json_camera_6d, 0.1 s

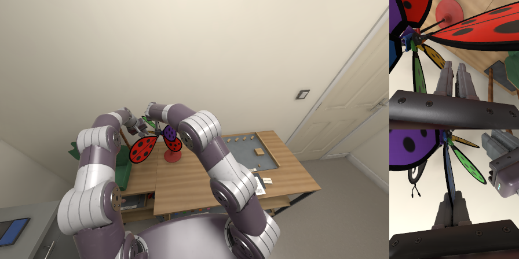R -219 -77 744, -25 -2 97, -93 27 -24, 7. L -313 25 821, 13 42 90, -85 51 -11, 12. Base. Camera 934, 0 -72 -69
{"right": {"position": [-0.219, -0.077, 0.744], "rotation": [0.255, 0.963, 0.089, -0.933, 0.269, -0.239], "gripper": 0.007}, "left": {"position": [-0.313, 0.025, 0.821], "rotation": [0.504, 0.751, -0.427, -0.853, 0.509, -0.112], "gripper": 0.012}, "base": [0.000, 0.000, 0.000]}

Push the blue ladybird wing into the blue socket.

{"right": {"position": [-0.219, -0.076, 0.745], "rotation": [0.254, 0.963, 0.089, -0.933, 0.268, -0.239], "gripper": 0.000}, "left": {"position": [-0.313, 0.025, 0.821], "rotation": [0.504, 0.751, -0.426, -0.853, 0.509, -0.113], "gripper": 0.012}, "base": [0.000, 0.000, 0.000]}
